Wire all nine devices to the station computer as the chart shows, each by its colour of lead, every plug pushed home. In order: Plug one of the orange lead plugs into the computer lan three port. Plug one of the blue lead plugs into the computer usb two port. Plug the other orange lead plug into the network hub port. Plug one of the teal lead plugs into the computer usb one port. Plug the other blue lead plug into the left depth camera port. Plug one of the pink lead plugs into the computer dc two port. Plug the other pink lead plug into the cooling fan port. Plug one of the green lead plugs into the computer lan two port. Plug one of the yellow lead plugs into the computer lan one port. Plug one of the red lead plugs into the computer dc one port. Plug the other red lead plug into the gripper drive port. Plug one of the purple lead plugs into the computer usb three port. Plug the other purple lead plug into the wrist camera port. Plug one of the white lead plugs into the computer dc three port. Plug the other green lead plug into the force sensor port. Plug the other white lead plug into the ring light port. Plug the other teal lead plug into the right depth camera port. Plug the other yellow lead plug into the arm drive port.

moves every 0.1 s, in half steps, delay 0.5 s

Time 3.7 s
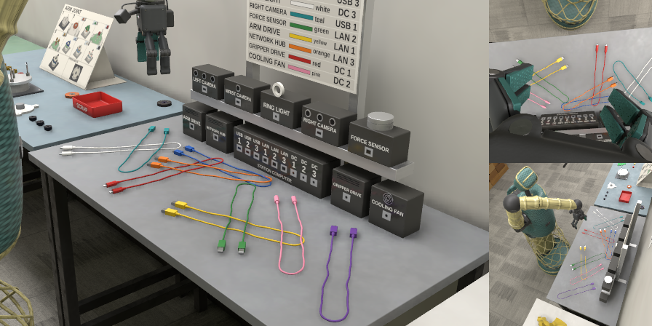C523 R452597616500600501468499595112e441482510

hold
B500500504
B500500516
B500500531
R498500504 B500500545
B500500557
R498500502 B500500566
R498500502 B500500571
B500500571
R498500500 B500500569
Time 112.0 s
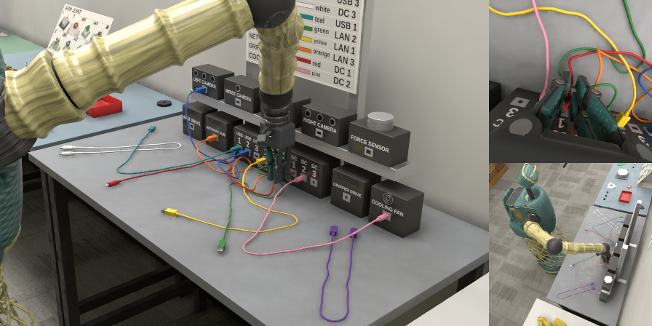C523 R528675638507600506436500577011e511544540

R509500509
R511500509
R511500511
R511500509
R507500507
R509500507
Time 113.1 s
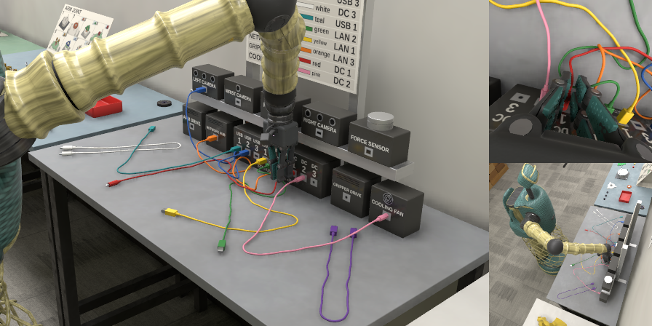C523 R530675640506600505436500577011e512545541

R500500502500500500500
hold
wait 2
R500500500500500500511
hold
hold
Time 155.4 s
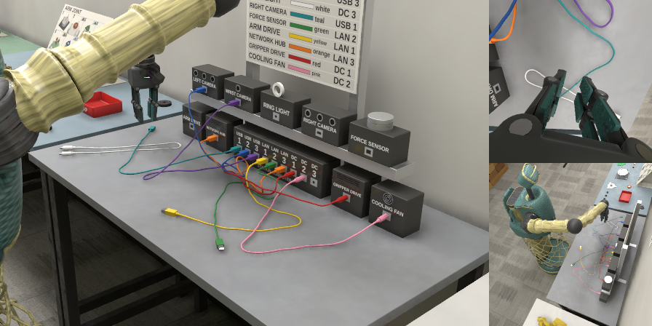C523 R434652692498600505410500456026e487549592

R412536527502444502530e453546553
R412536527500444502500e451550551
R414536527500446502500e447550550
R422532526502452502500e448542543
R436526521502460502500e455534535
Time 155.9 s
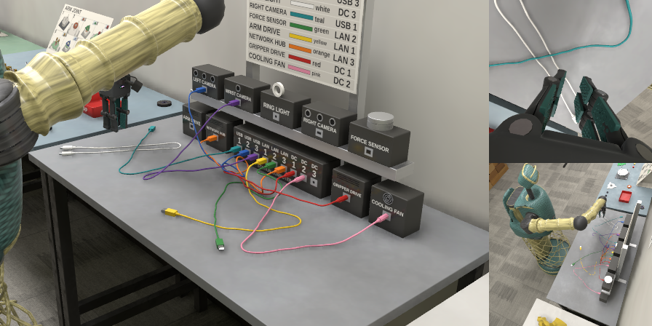C523 R408663700494600503449500414026e477561608

R455518513500470502500e470530523
R471512507500482502500
R488506503502492500500
hold
hold
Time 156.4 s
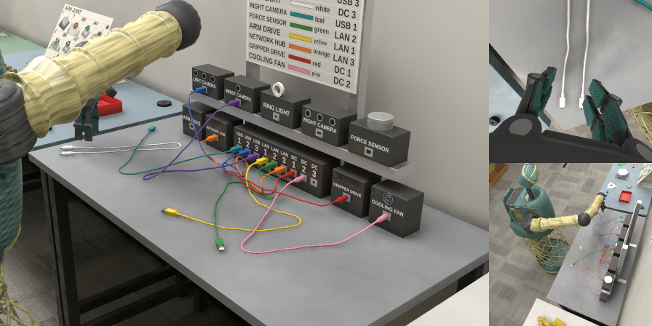C523 R385673708491600500498499400056e463574622

hold
R500508500500498500468
R500516500
R498522500500498500500
R500524500
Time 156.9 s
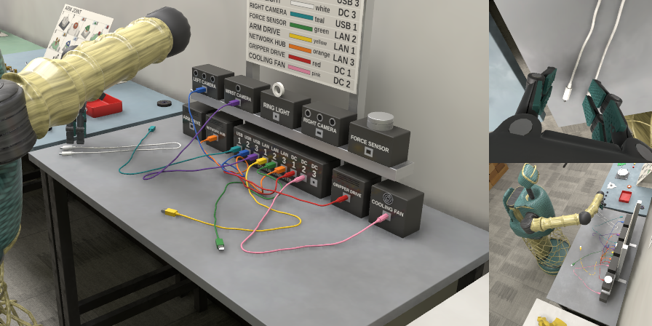C523 R378676710491600499514500401056e457578625

R500522500
R500516500
R500510500
R500506500
hold
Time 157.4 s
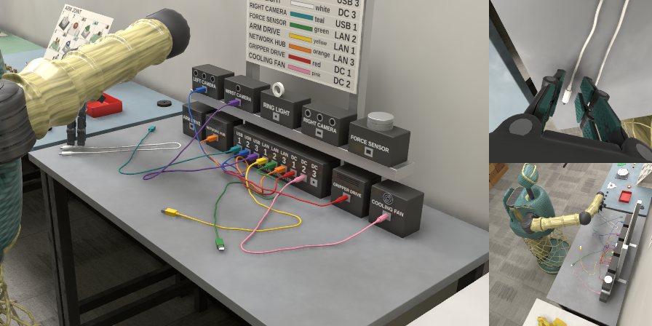C523 R377679710491600499515500401024e457580626

hold
R500502500500500500476
hold
hold
hold
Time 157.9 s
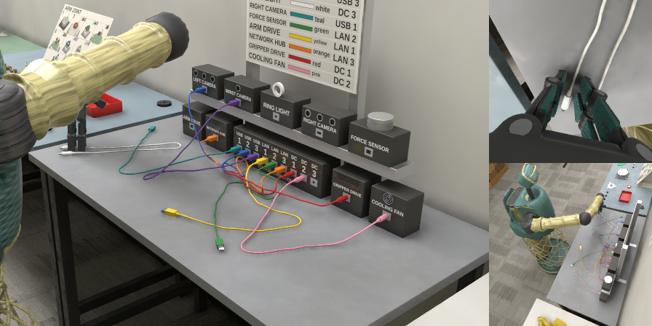C523 R377683710491600499515500401024e456582626

hold
hold
hold
hold
R505478491e515494490
R512454481500502500500
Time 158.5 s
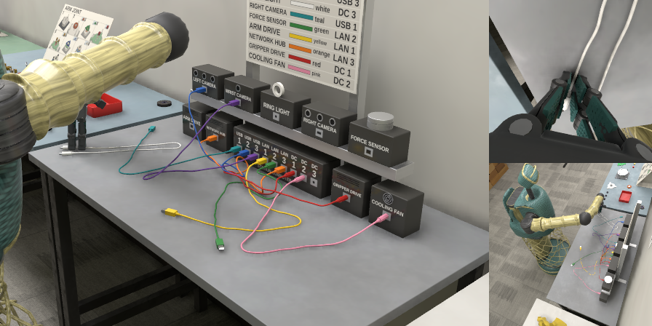C523 R377683710491600499515500401011e456582626

R528436459500510500500
R540432440498520500500e557438452
R554446422498532500500e570438439
R563466409498540500500e575444430
R565478405498544502500e575448424
R565482403498546500500e569452423
R565484403498548500500e560450422
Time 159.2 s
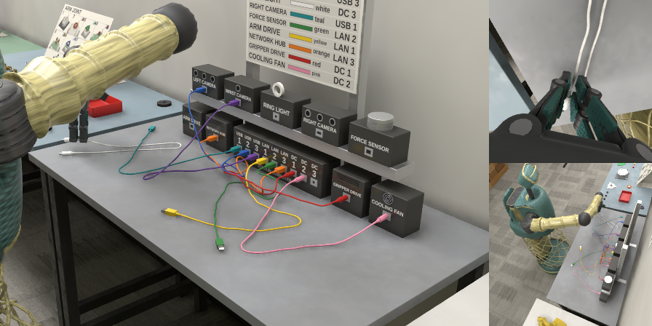C523 R382673703491600500510501400011e462575622

R565484403498548500500e558452418
R567484403498546500500e557456412
R569486405498546500500e553458408
R571486408498548500500e549462407
R576488412496548500500e547466403
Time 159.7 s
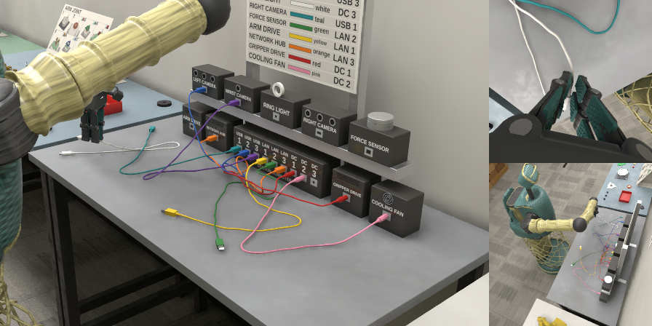C523 R398664679491600504471501404011e481560603

R582490417498548500500e546472397
R589494423498548500500e544480395
R593496428498548498500e540486395
R598498434498548498500e536492394
R601502442498548498500e534498394
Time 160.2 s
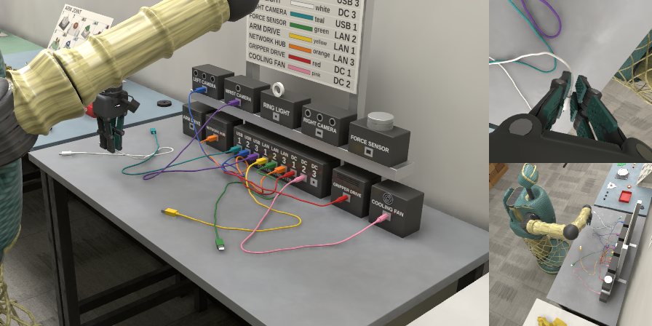C523 R417660654493599507433500426011e496548579

R603502445498548500500e528502397
R605504447498548500500e524504397
R605504447500546498500e520506397
R605504447500546498500e516510398
R605502449500548498500e510512404
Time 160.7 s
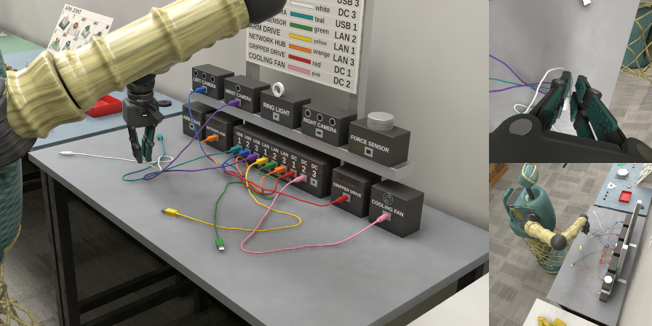C523 R439659636496600509409500458011e508543550

R606502453498548498500e507514413
R606506455498546498500e506518419
R611508463498548498500e503518431
R614510472500548498500e503516445
R615514484500548498500e503516468
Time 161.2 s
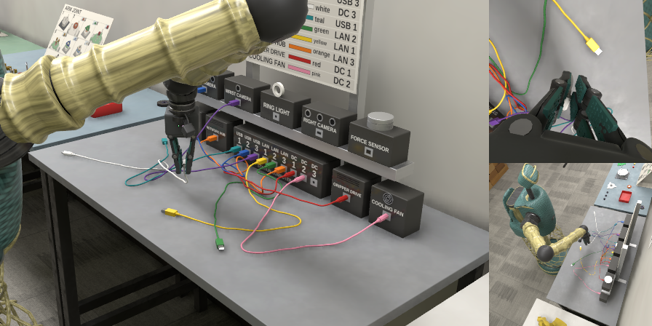C523 R467660621499600510400499500011e515545521

R614516497500548498500e505518485
R612522513500546498500e507518509
R609528523500540498500e507514531
R596534531500530498500e508516543
R578538534500520498500e511522545
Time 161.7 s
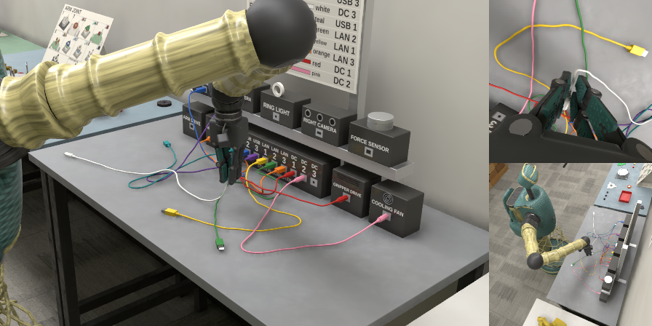C523 R500662609504600508412499547011e516550500

R553532531
R531524525
R512512515
hold
hold
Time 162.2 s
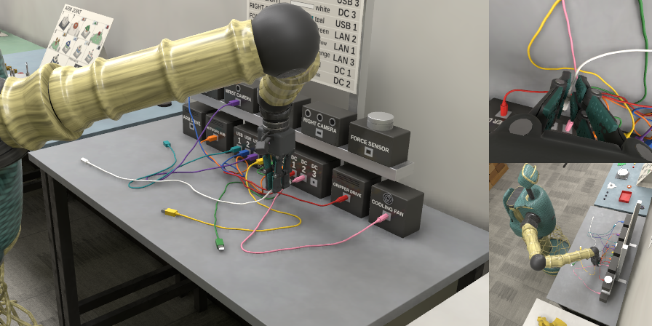C523 R526669613506600506433499574011e518555503

hold
hold
R498500502
hold
hold
